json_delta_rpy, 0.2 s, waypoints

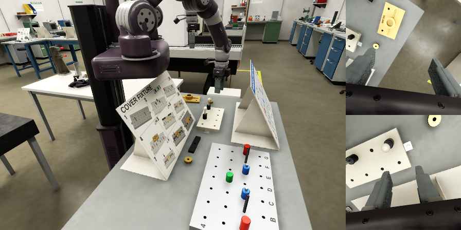R 410 100 137, 0 -1 -100, 52 86 -1, 42. L 277 333 333, -1 0 -100, -1 100 0, 94. Base. Camera 174 -839 521, -2 87 -49, 100 0 -4

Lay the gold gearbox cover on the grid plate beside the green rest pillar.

{"right": {"position": {"x": 2.6, "y": 9.7, "z": 0.6}, "rotation": {"roll": 0.5, "pitch": -0.2, "yaw": -0.5}}, "left": {"position": {"x": 0.0, "y": -0.3, "z": 0.1}}}
